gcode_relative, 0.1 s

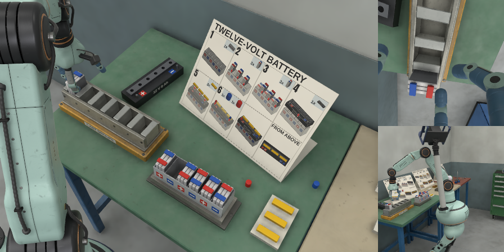R 355 338 172, 1 -1 -100, -95 33 -1, 71, tips 0 -81 146, 22 13 147, -22 12 147. Base. Camera -59 -336 938, 49 34 -80, 57 -82 1

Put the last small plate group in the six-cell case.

G91 G1 X-0.3 Y13.9 Z-3.3 A0.2 B-0.3 C5.2 S71.0
